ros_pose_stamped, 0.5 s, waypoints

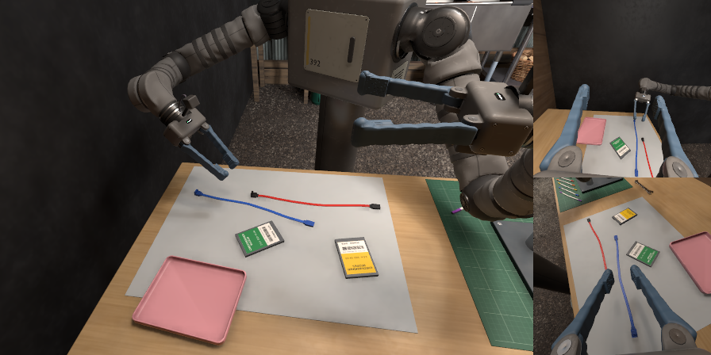R 481 -48 126, -18 73 -66, 96 26 3, 34. L 496 277 396, 42 -91 0, -91 -42 0, 124. Camera 834 414 573, -56 -52 -65, -65 76 -4
right_pose: {position: {x: 0.4809, y: -0.0476, z: 0.1257}, orientation: {x: -0.549, y: -0.729, z: -0.259, w: 0.318}}
right_gripper: {position: 0.0336}
left_pose: {position: {x: 0.4963, y: 0.2771, z: 0.3964}, orientation: {x: 0.594, y: -0.382, z: 0.597, w: 0.381}}
left_gripper: {position: 0.1240}

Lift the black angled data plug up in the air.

right_pose: {position: {x: 0.4320, y: -0.0370, z: 0.0517}, orientation: {x: -0.453, y: -0.806, z: -0.186, w: 0.334}}
left_pose: {position: {x: 0.4965, y: 0.2784, z: 0.3957}, orientation: {x: 0.595, y: -0.382, z: 0.597, w: 0.379}}
